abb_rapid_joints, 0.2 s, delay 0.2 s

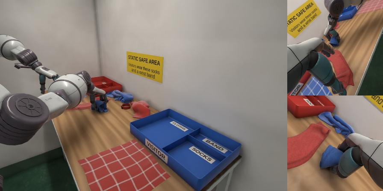R joints 48 21 -64 90 22 -64 42, 681 62 24, 0 0 -100, 94 34 0, 15, tips 21 39 152, 29 73 154, 6 76 154. L joints 58 79 -86 131 35 -34 40, 451 252 131, 7 -5 -100, -82 57 -8, 119, tips 21 14 152, 30 -130 153, 6 -130 154. Torso joints 569. Base. Camera 382 -884 477, 54 76 -36, 82 -57 1
T_ROB_R: MoveAbsJ [48.1,21.2,-63.9,90.1,22.0,-64.2,42.4], vmax, fine, tool0;
T_ROB_R: g_MoveTo 14.7;
T_ROB_R: Set_thumb [21.0,39.4,152.5];
T_ROB_R: Set_index [29.4,73.3,153.8];
T_ROB_R: Set_middle [6.2,75.8,154.0];
T_ROB_L: MoveAbsJ [58.5,79.0,-85.7,131.5,35.1,-34.1,39.5], vmax, fine, tool0;
T_ROB_L: g_MoveTo 119.0;
T_ROB_L: Set_thumb [21.1,14.0,151.8];
T_ROB_L: Set_index [30.1,-129.7,153.5];
T_ROB_L: Set_middle [5.8,-130.3,154.4];
Set_torso [569.4];
Set_base [0.0,0.0,0.0];

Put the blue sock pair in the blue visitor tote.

T_ROB_R: MoveAbsJ [48.6,21.5,-64.1,90.7,22.5,-64.6,42.7], vmax, fine, tool0;
T_ROB_R: g_MoveTo 0.0;
T_ROB_R: Set_thumb [24.4,69.6,141.2];
T_ROB_R: Set_index [29.4,54.2,146.8];
T_ROB_R: Set_middle [6.6,65.6,149.6];
T_ROB_L: Set_thumb [21.3,13.4,151.5];
T_ROB_L: Set_index [30.1,-129.6,153.5];
T_ROB_L: Set_middle [5.7,-129.8,154.8];
Set_base [-0.1,-0.1,0.0];
